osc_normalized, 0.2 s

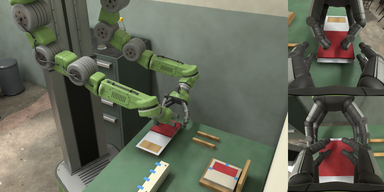R 491 179 863, -24 67 -70, 94 35 0, 28, tips 18 -21 147, 18 22 147, -18 23 147, -18 -21 147. L 482 198 850, 29 -77 -56, -94 -35 0, 126, tips 18 67 146, 18 -77 143, -18 -69 146, -18 69 146. Base. Camera 1236 -529 1633, -67 51 -53, 62 79 -2

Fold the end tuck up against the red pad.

[0.000, 0.000, 0.000, 0.000, 0.000, 0.000, 0.57, 0.000, 0.000, 0.000, 0.000, -0.007, -0.002, 0.000, -0.008, 0.000, 0.000, 0.000, 0.000, -0.032, 0.087, 0.001, -0.087, -0.033, 0.000, -0.86, 0.000, 0.000, 0.000, 0.000, 0.023, 0.005, 0.000, 0.006, 0.003, 0.000, 0.000, 0.000, 0.000, 0.000, 0.000]
